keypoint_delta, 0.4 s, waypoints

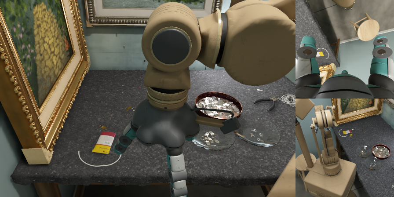R 32 323 295, 0 100 0, -70 0 -71, 133, tips 0 -80 120, 70 40 120, -70 40 120. Camera 626, 1 57 82, 100 -2 0

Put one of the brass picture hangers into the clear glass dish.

R500508500
